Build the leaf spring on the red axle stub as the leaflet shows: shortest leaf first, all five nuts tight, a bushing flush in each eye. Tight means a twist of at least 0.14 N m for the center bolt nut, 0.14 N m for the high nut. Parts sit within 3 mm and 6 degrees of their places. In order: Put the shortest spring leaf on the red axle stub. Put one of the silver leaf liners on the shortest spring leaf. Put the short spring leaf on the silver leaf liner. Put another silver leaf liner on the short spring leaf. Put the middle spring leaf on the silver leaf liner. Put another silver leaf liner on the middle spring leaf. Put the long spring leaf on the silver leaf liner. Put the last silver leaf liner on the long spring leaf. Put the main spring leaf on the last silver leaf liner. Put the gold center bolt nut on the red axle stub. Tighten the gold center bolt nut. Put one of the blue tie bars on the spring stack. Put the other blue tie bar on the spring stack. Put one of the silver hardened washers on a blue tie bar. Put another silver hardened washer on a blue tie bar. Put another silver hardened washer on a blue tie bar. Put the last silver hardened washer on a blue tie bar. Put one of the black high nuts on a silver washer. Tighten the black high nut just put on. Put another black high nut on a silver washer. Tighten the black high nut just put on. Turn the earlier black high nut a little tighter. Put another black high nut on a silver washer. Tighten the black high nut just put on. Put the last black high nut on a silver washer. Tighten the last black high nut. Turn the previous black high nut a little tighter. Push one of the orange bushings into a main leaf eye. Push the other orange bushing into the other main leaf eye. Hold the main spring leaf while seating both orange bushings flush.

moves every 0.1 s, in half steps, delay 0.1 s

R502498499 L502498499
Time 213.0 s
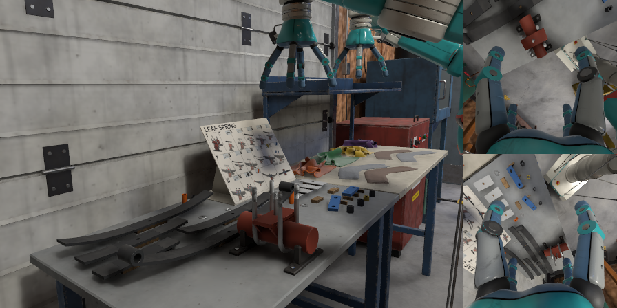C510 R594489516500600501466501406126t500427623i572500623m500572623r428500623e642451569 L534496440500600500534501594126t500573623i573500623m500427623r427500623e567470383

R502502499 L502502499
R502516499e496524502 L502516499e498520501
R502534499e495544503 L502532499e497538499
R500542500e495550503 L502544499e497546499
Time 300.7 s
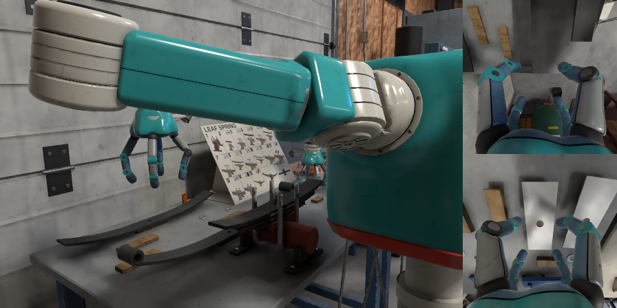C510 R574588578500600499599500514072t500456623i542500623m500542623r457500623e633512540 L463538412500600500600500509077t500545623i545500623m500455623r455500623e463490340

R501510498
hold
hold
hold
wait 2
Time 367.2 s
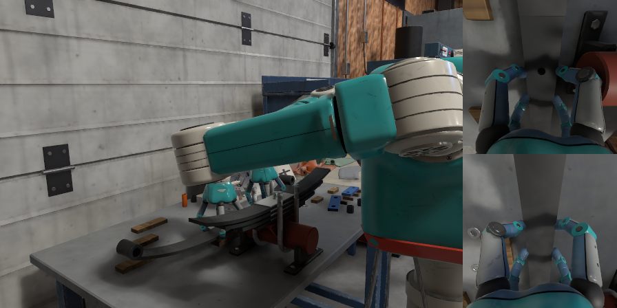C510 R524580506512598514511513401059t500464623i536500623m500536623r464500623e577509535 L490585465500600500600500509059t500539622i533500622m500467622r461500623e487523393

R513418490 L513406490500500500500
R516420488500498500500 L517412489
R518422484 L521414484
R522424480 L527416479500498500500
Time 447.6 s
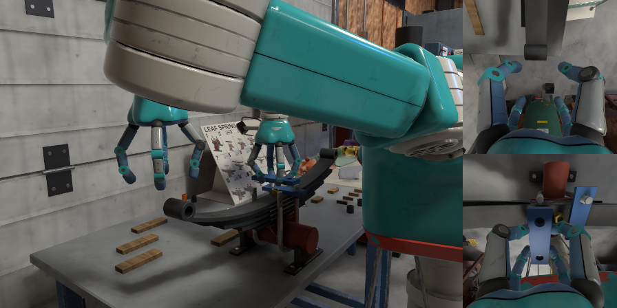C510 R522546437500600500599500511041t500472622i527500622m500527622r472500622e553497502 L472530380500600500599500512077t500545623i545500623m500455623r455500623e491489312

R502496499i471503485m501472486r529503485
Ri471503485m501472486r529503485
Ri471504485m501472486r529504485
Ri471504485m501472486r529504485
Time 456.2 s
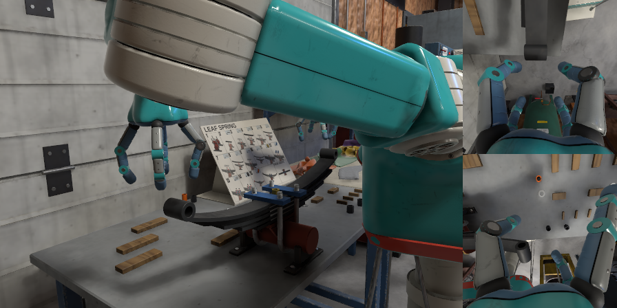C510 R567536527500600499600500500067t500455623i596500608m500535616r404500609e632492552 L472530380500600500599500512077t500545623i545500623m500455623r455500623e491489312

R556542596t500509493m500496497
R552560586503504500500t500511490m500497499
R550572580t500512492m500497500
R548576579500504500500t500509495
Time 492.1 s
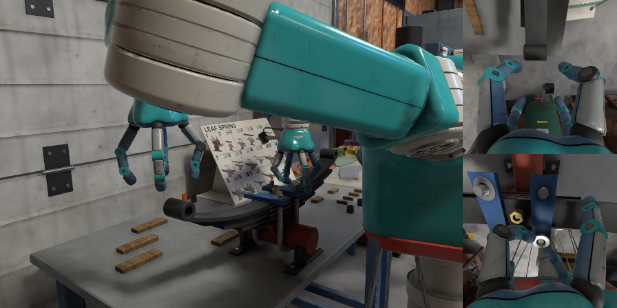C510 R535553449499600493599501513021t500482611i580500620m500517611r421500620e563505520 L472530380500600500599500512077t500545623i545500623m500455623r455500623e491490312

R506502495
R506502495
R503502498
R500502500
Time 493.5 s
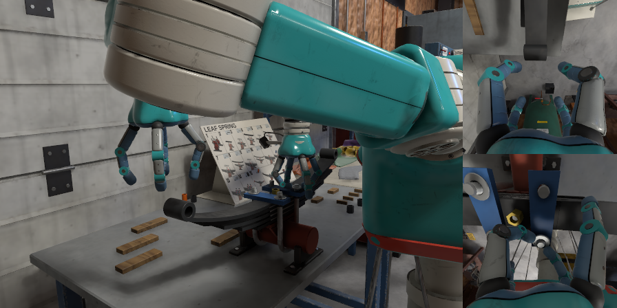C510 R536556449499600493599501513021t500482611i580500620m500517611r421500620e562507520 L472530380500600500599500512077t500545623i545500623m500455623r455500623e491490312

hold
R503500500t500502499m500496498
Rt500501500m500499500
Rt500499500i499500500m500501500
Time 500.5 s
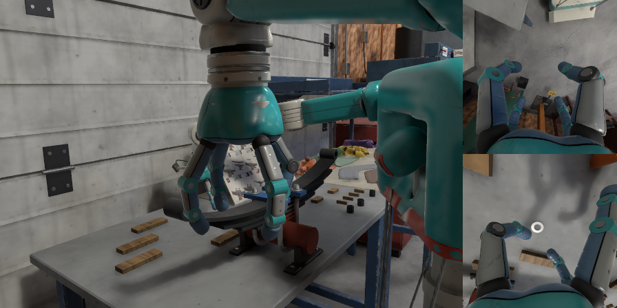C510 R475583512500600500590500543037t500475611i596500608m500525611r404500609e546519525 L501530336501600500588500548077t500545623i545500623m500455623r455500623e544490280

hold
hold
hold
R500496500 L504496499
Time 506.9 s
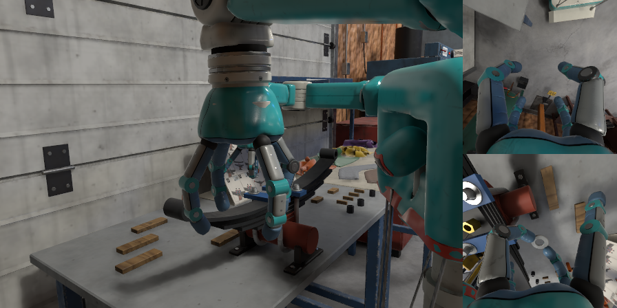C510 R514552471499600501514499599022t500482611i587500616m500517611r419500619e551503533 L501530336501600500588500548077t500545623i545500623m500455623r455500623e544490280

R537480462499478498500
R522488477499486498500
R511492488
R505496496500498500500
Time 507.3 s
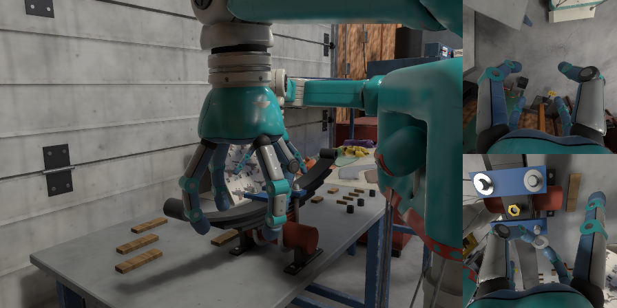C510 R523549462500600500496500600022t500482611i587500616m500517611r421500620e548502529 L501530336501600500588500548077t500545623i545500623m500455623r455500623e544490280

hold
hold
R500496500
hold
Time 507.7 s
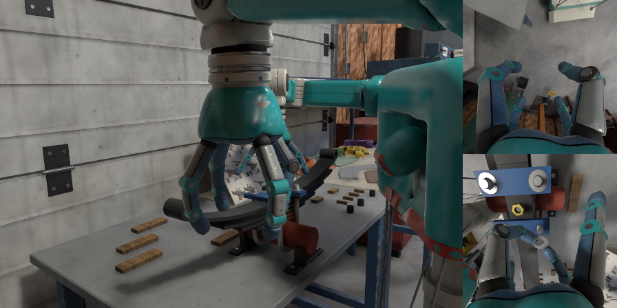C510 R523549461500600500495500600022t500482611i587500616m500517611r421500620e548502529 L501530336501600500588500548077t500545623i545500623m500455623r455500623e544490280

hold
R494506495500500494500
R491516492499500488500
R494516493499500490500
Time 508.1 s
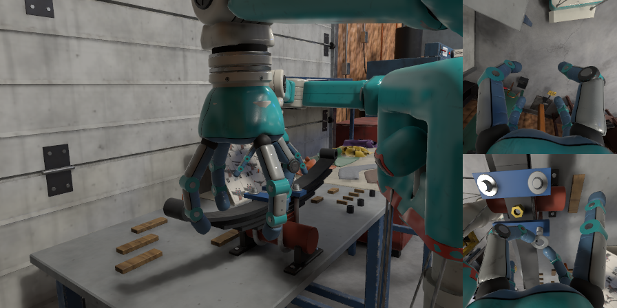C510 R522550461503600500495500600022t500482611i587500616m500517611r421500620e547502528 L501530336500600500588500548077t500545623i545500623m500455623r455500623e544490280

R497512497
R500506500
R502502501500500500500
R504500501
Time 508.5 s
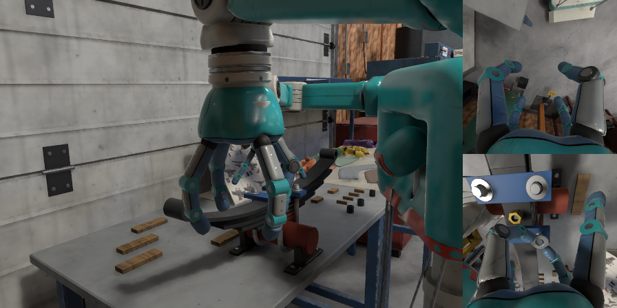C510 R522553460507600500495501600022t500482611i587500616m500517611r421500620e546505527 L501530336501600500588500548077t500545623i545500623m500455623r455500623e544490280

R505502503
R506502505
R505500503
R502500501
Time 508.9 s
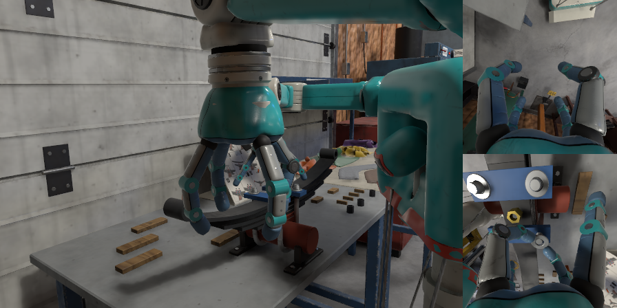C510 R523554461507600500495501600022t500482611i587500616m500517610r421500620e547505528 L501530336501600500588500548077t500545623i545500623m500455623r455500623e544490280

R502502499
R500502500
R499502498
hold
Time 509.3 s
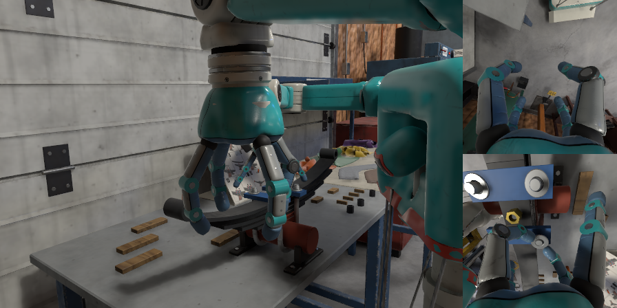C510 R522555461507600500495501600022t500481611i587500616m500516610r421500620e547506528 L501530336501600500588500548077t500545623i545500623m500455623r455500623e544490280

hold
Rt500504497m500496498
hold
hold
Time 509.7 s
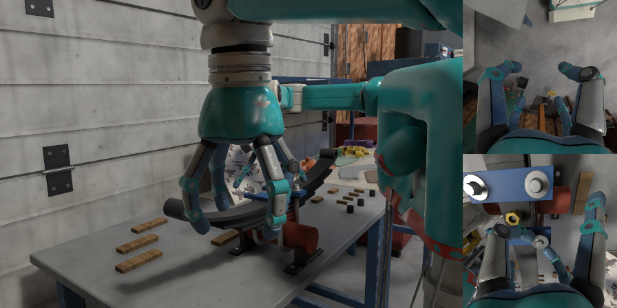C510 R522555460507600500495501600022t500481611i587500616m500517610r421500620e547506527 L501530336501600500588500548077t500545623i545500623m500455623r455500623e544490280

R502500499
R502502499
R502504499
R502504501
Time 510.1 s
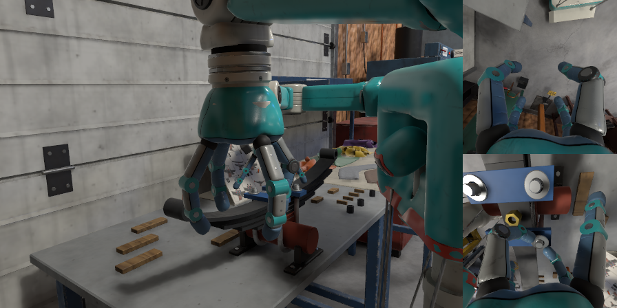C510 R522556460507600500495501600022t500482611i587500616m500517611r421500620e547506527 L501530336501600500588500548077t500545623i545500623m500455623r455500623e544490280

hold
hold
R500496500
hold
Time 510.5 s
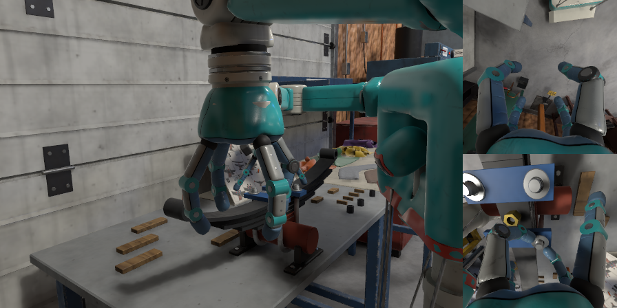C510 R522557460507600500495501600022t500482611i587500616m500517611r421500620e547507528 L501530336501600500588500548077t500545623i545500623m500455623r455500623e544490280

Rt500503499m500497499
Rt500501500m500499500
Rt500499500m500501500
Rt500497500m500502500
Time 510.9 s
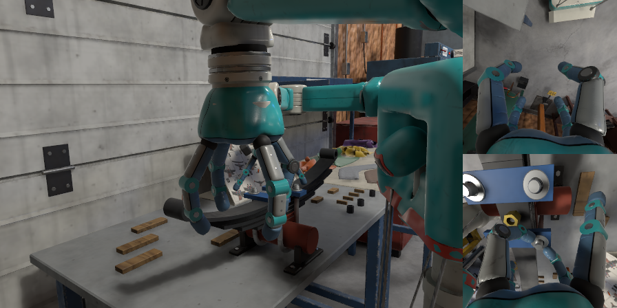C510 R522557460507600500495501600022t500482611i587500616m500517611r421500620e547507528 L501530336501600500588500548077t500545623i545500623m500455623r455500623e544490280

Rt500496500m500504500
Rt500496500i504500497m500505500r493500496
Ri506500495r490500494
Rm500503500r490500494
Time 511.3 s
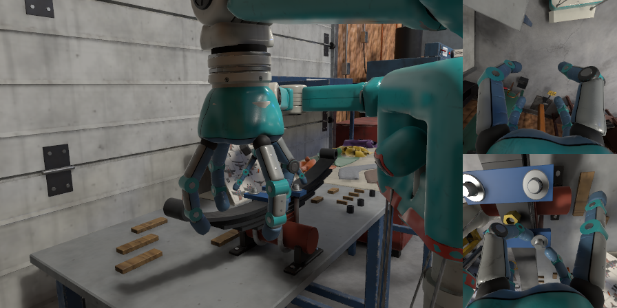C510 R522557460507600500495501600030t500478611i589500615m500521611r418500618e547507528 L501530336501600500588500548077t500545623i545500623m500455623r455500623e544490280

R502494499i505500495r492500495
R503474503i504500496r494500496
R502456514r494500495
R503456551500502500500r495500496
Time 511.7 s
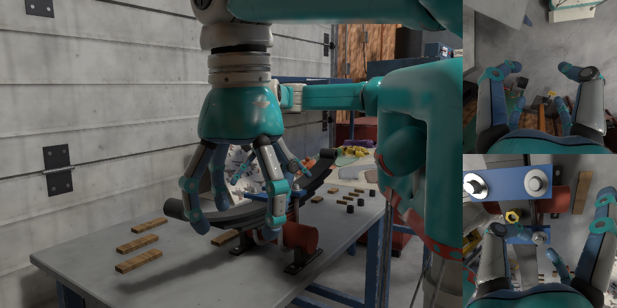C510 R522553461507600500495501600033t500477611i594500610m500523611r408500612e547506528 L501530336501600500588500548077t500545623i545500623m500455623r455500623e544490280

R506466592501504502500
R508474614501504502500
R508478619501504502500
R507480617501504502500
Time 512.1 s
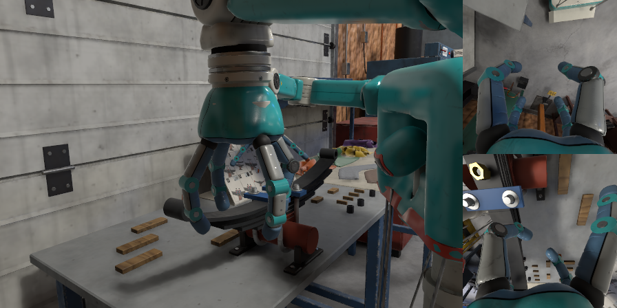C510 R523546485505600499498501600033t500477611i595500609m500523611r404500608e563500544 L501530336501600500588500548077t500545623i545500623m500455623r455500623e544490280

R508480619501504502500
R508480619502504501500
R508478619502504501500e580470533
R508478619501504502500
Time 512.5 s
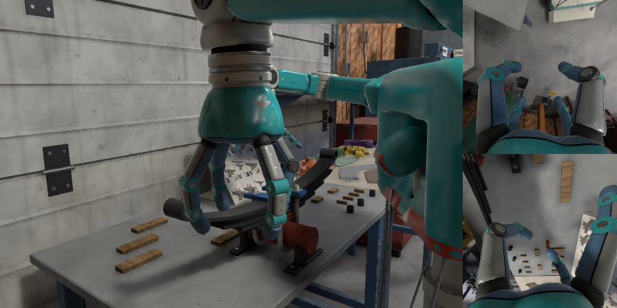C510 R524543508504600500500500600033t500477611i595500609m500523611r404500608e577497552 L501530336501600500588500548077t500545623i545500623m500455623r455500623e544490280

R508478619501504502500
R508480619502504501500
R508480619502504501500
R508480619501504504500
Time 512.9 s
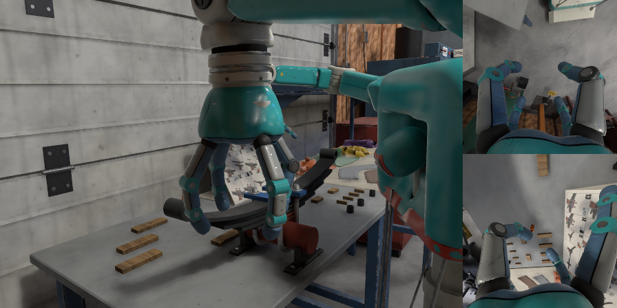C510 R526539535503600500504500600033t500477611i595500609m500523611r404500608e592492556 L501530336501600500588500548077t500545623i545500623m500455623r455500623e544490280

R508480619501504504500
R507480617502504501500
R507480615502504501500
R506482600501504502500
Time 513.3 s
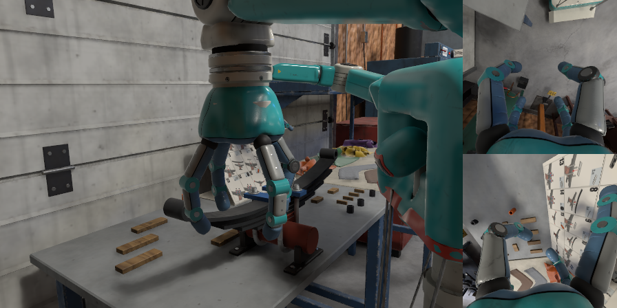C510 R527535561501600500507500600033t500477611i595500609m500523611r404500608e598491557 L501530336500600500588500548077t500545623i545500623m500455623r455500623e544490280

R505484582501504502500
R504488557
R503492532
R502494514
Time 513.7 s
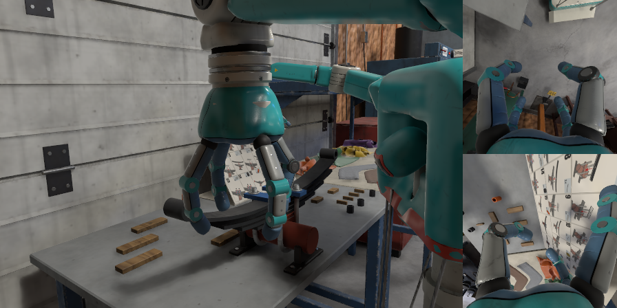C510 R528533577500600499509501600033t500477611i595500609m500523611r404500608e596491557 L501530336500600500588500548077t500545623i545500623m500455623r455500623e544490280

hold
hold
hold
B500500505
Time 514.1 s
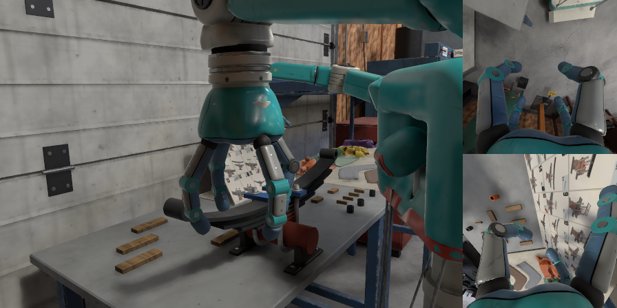C510 R528533578500600500509500600033t500477611i595500609m500523611r404500608e596491557 L501530336501600500588500548077t500545623i545500623m500455623r455500623e544490280

B501500519
B502500536
R499496496 L501496498 B502501543
L501498498 B502502538
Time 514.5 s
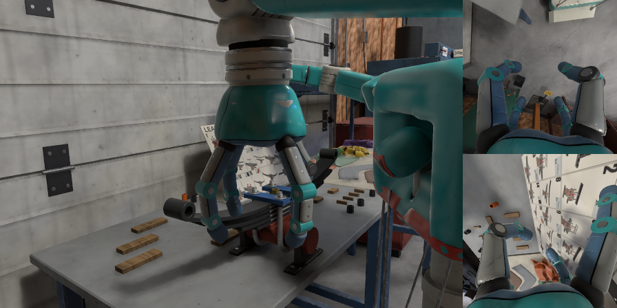C510 R516533573500600500502500600033t500477611i595500609m500523611r404500608e588491557 L506530329500600500584500554077t500545623i545500623m500455623r455500623e550490277

R500498500 B502504523
hold
R505498503 L500496502 B500505501
B500506501
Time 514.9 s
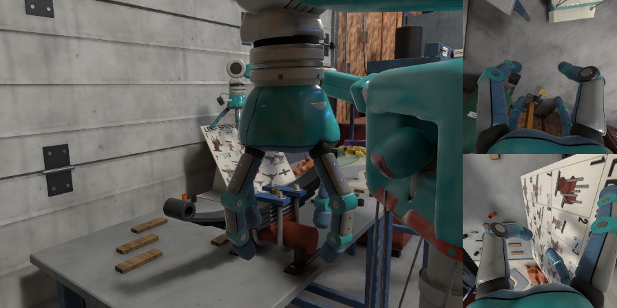C510 R506533568500600500496500600033t500477611i595500609m500523611r404500608e576491555 L510530324501600500581500558077t500545623i545500623m500455623r455500623e560490274

B501506501
B502506502
B503506502
Ri499500501 B504506502
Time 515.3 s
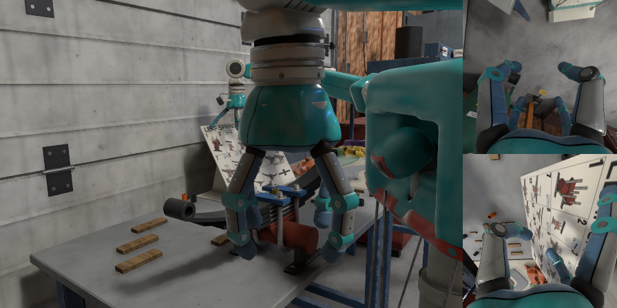C510 R504533567500600500495500600033t500477611i595500609m500523611r404500608e575491555 L510530324501600500581500559077t500545623i545500623m500455623r455500623e560490274

B504506502
B504506501
Ri499500501 B505506502
B505506503
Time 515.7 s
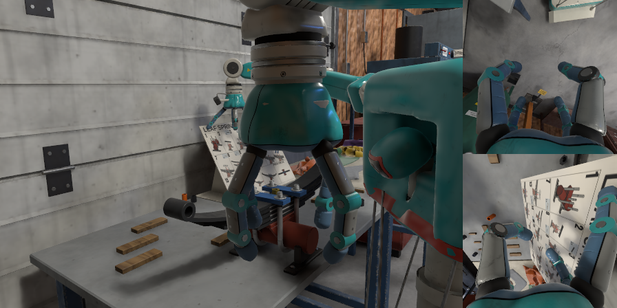C510 R502533566500600500494500600033t500477611i594500610m500523611r404500608e573491555 L510530323500600500580500560077t500545623i545500623m500455623r455500623e561490273

Ri502500499 B505507503
Ri501500500 B505507504
Ri502500499 B506507504
Ri501500499 B506507504
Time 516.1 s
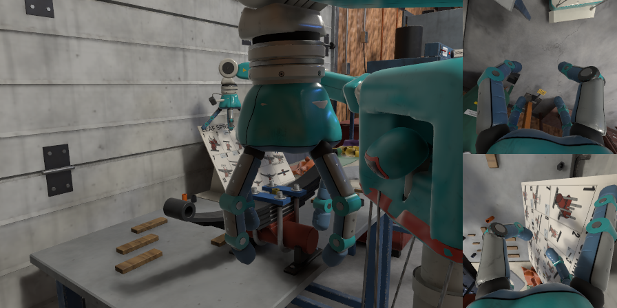C510 R497533565500600500493500600033t500477611i595500609m500523611r404500608e569491555 L510530322501600500579500561077t500545623i545500623m500455623r455500623e561490273

B506508503
Ri503500497 B506508504
Ri502500498 B506508504
B507508505
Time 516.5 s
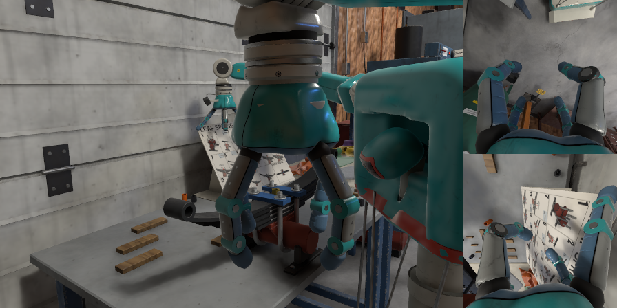C510 R492533563500600500491500600033t500477611i595500609m500523611r404500608e563491555 L509530320501600500578500563077t500545623i545500623m500455623r455500623e561490273

B507508505
B506509504
B506509504
B506509505
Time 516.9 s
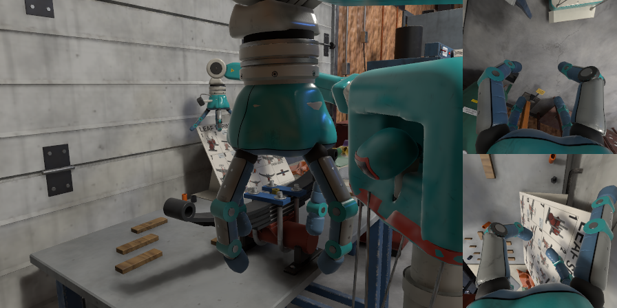C510 R487533562500600500490500599033t500477611i595500610m500523611r404500608e559491554 L508530319501600500577500564077t500545623i545500623m500455623r455500623e561490272

B506510504
B506510504
B505510504
B505510504
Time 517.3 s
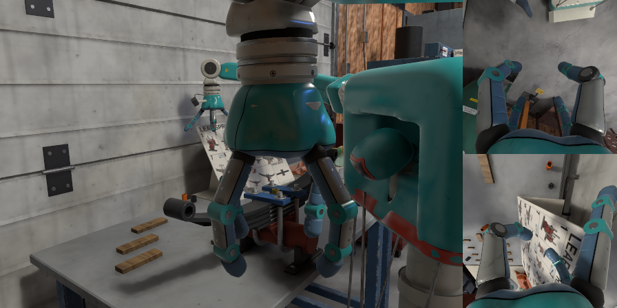C510 R483533560500600500488500599033t500477611i595500610m500523611r404500608e555491554 L507530318501600500576500565077t500545623i545500623m500455623r455500623e561490272

B505510505
B505511504
B505511504
B504511503
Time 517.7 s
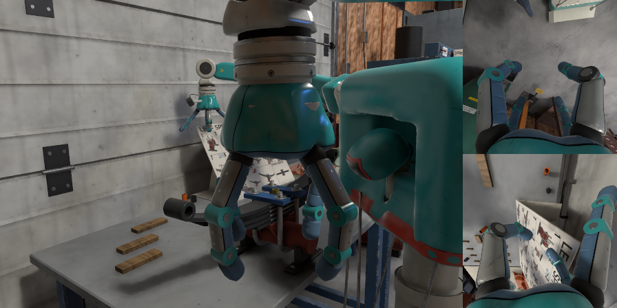C510 R478533558500600500486500599033t500477611i595500610m500523611r404500608e550491553 L507530316501600500575500566077t500545623i545500623m500455623r455500623e561490271

B503511502
B503511503
B503511504
B503511504
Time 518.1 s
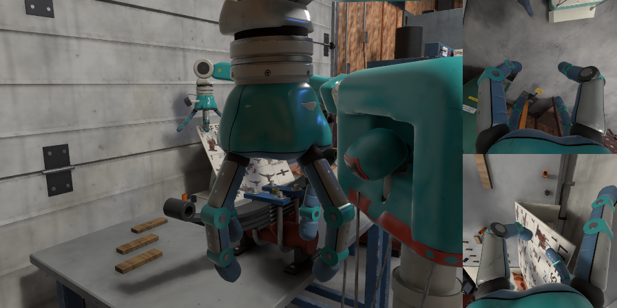C510 R476533558500600500486500599033t500477611i595500610m500523611r404500608e548491553 L506530316501600500575500567077t500545623i545500623m500455623r455500623e560490271

hold
B501512502
hold
B503512503
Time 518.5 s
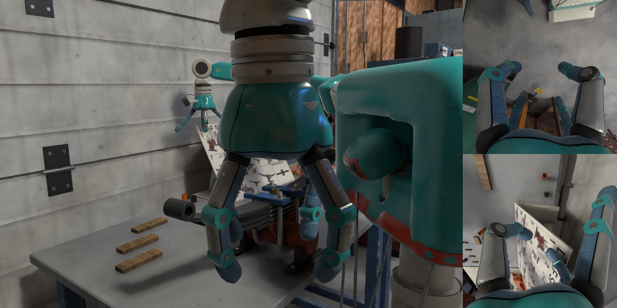C510 R476533557500600500486500599033t500477611i595500610m500523611r404500608e547491553 L506530316500600500574500567077t500545623i545500623m500455623r455500623e561490271

B510512511
B517512516
B518512506
hold
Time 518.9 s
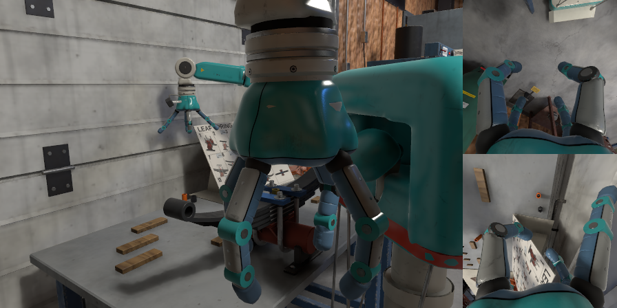C510 R459533547500600500478500598033t500477611i595500610m500523611r404500608e534491549 L508530309501600500569500572077t500545623i545500623m500455623r455500623e566490269

hold
hold
hold
hold
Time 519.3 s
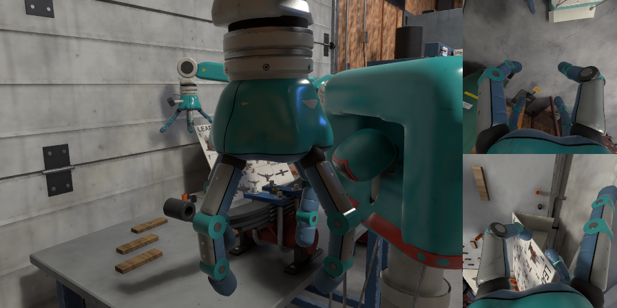C510 R464532551500600500481500598033t500477611i595500610m500523611r404500608e534491550 L505530311500600500571500570077t500545623i545500623m500455623r455500623e560490269

hold
hold
hold
hold
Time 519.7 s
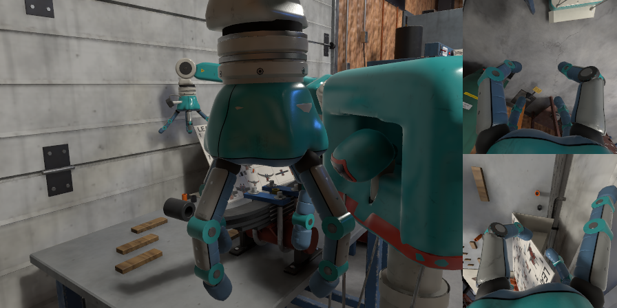C510 R463533551500600500481500598033t500477611i595500610m500523611r404500608e534491550 L504530311500600500571500570077t500545623i545500623m500455623r455500623e560490269

hold
Rt500500501m500501501 B500500499
R504496500t500493506i498500501m500507506r504500503
Rt500480512i490500507m500523513r512500508
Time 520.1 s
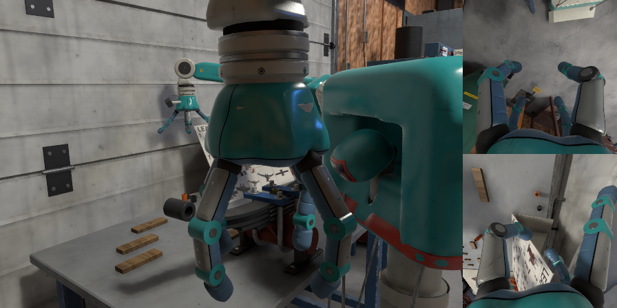C510 R462533551500600500481500598034t500476612i595500610m500523611r404500609e534491549 L504530311500600500571500570077t500545623i545500623m500455623r455500623e561490269

R502498502t500461512i483500511m500537512r519500512
Rt500462507i483500510m500541506r519500511 L500498502
Rt500476501i489500505m500528500
Rt500486498i496500501m500515498
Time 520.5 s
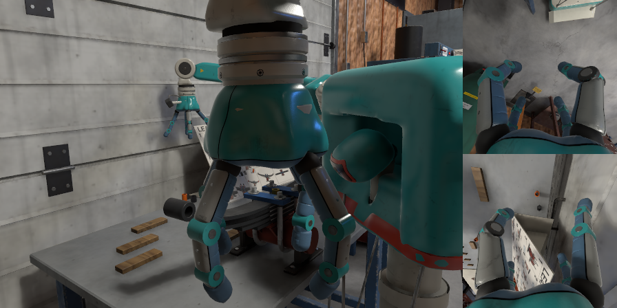C510 R462533551500600500481500598114t500437625i574500624m500564625r423500621e534491550 L504530311501600500571500570077t500545623i545500623m500455623r455500623e561490269

Ri501500498
Ri503500498
R502502500t500505499i499500497m500496499r506500500
R502524500500500498500t500512499i492500497m500488499r513500500
